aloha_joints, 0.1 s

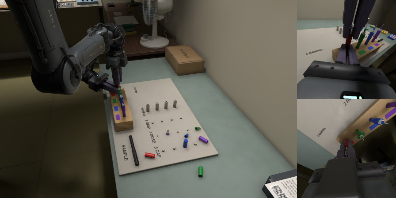R joints 0 2 -69 93 25 -92 73, 209 91 911, 0 0 -100, -48 -88 0, 13. L joints -25 28 -56 77 31 35 -161, 201 96 858, 79 -57 -20, -58 -81 0, 11. Torso joints 638. Base. Camera 176 -724 1409, 17 78 -60, 98 -20 0
[-0.430, 0.495, -0.975, 1.336, 0.547, 0.616, -2.818, 0.11, 0.001, 0.031, -1.206, 1.625, 0.439, -1.603, 1.266, 0.13, 0.638, 0.000, 0.000, 0.000]

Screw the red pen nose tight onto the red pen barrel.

[-0.430, 0.496, -0.975, 1.336, 0.547, 0.617, -2.817, 0.00, 0.014, 0.013, -1.249, 1.603, 0.661, -1.603, 1.559, 0.09, 0.638, 0.000, 0.000, 0.000]
